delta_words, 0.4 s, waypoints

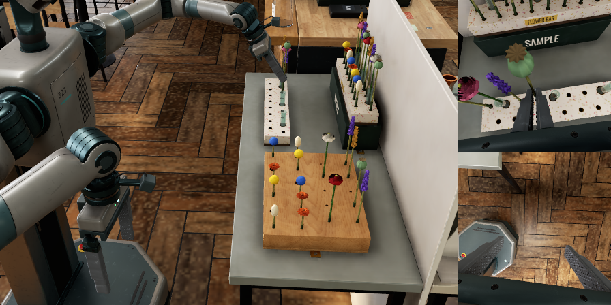R -231 739 672, 0 100 0, -17 0 -99, 128. L 178 808 1572, 53 85 -4, -7 0 -100, 6. Base. Camera 926, -1 58 81, 100 1 0

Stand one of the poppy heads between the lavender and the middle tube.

R right 0 tipaway 0 L left 1 down 8 away 1 tipaway 0 open 2 B500500500
